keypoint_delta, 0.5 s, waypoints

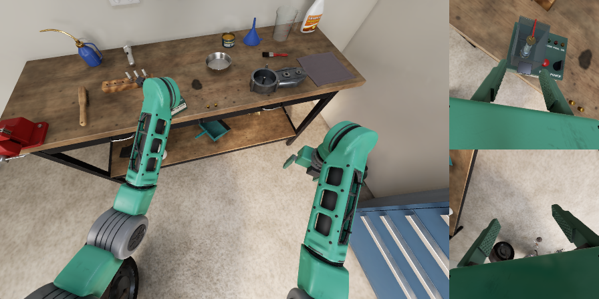R 287 549 162, 0 100 0, 90 0 -44, 104. L -268 495 435, -40 76 51, 79 0 62, 63. Camera 1498, 0 91 42, 100 0 0

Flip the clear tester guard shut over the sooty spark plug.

R500500500 L531451460531499525467499474
